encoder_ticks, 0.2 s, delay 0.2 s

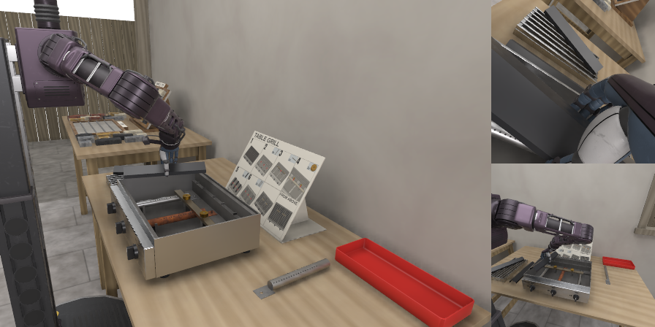R joints 57 68 -94 120 82 -34 -34, 340 -158 150, -1 0 -100, 21 98 0, 53, tips 13 6 105, 18 71 105, 3 71 105, -10 72 102, -23 66 92. Torso joints 815. Base. Camera 3 -1243 537, 49 81 -31, 86 -51 3
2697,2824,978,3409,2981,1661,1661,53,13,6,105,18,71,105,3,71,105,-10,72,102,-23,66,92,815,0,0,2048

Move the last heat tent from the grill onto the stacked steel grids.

2640,2641,1032,3469,2639,1560,2091,38,14,32,101,18,57,104,3,63,104,-10,69,102,-23,66,92,815,0,0,2048
